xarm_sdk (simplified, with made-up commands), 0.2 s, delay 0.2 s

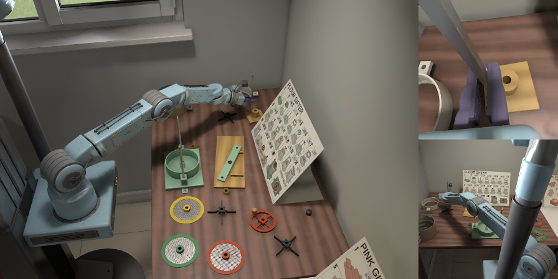R 794 469 92, 92 14 -38, 15 -99 0, 7. Camera 468 -950 1153, 6 74 -67, 99 -12 -4
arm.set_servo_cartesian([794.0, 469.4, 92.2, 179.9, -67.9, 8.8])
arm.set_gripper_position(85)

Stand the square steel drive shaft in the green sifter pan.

arm.set_servo_cartesian([793.5, 468.6, 126.4, 179.6, -67.9, 8.8])
arm.set_gripper_position(0)
